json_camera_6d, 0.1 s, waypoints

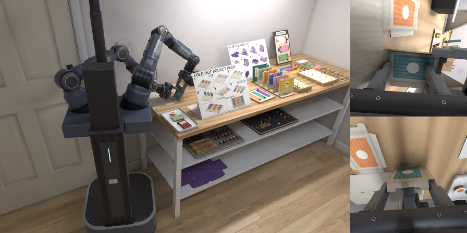R 32 -199 1923, -42 86 29, 48 48 -74, 71. L 11 -159 1937, 76 20 62, 44 -86 -27, 63. Base. Camera 945, 2 -84 -53
{"right": {"position": [0.032, -0.199, 1.923], "rotation": [0.772, 0.170, 0.613, 0.478, 0.480, -0.735], "gripper": 0.071}, "left": {"position": [0.011, -0.159, 1.937], "rotation": [-0.482, -0.478, 0.735, 0.444, -0.856, -0.265], "gripper": 0.063}, "base": [0.000, 0.000, 0.000]}

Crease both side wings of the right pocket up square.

{"right": {"position": [0.032, -0.199, 1.923], "rotation": [0.778, 0.156, 0.609, 0.479, 0.480, -0.735], "gripper": 0.090}, "left": {"position": [0.009, -0.155, 1.938], "rotation": [-0.483, -0.478, 0.734, 0.454, -0.853, -0.257], "gripper": 0.065}, "base": [0.000, 0.000, -0.001]}
